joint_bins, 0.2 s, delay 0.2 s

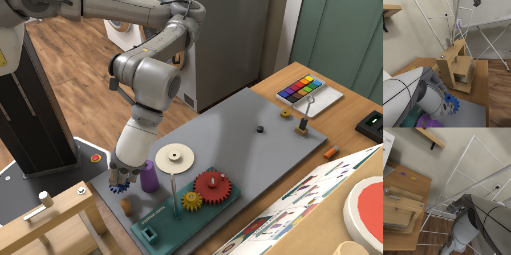R joints 100 43 -64 103 -108 94 -100, 562 7 290, 0 0 -100, 100 0 0, 104, tips 9 -10 133, 25 112 135, 7 113 135, -11 113 131. L joints 6 73 -6 127 84 -58 21, 510 345 83, -13 -33 -93, -91 41 -1, 6, tips 16 -35 134, 17 -66 135, 7 -48 69, -11 -46 61. Torso joints 597. Camera 961 406 651, -68 17 -71, 27 96 -3

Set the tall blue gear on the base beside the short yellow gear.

128 128 128 128 128 128 128 255 128 128 128 128 128 128 128 128 128 128 128 128 136 138 138 123 135 122 146 0 128 128 128 128 128 128 128 128 128 128 128 128 128
